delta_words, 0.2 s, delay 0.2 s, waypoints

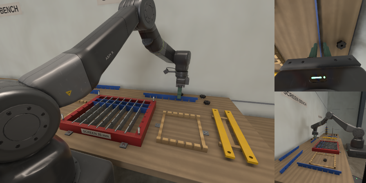R 245 314 725, 0 100 0, 30 0 95, 20. Base. Camera 345, -1 36 93, 100 2 0

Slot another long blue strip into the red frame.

R down 8 tipaway 0 B500500500
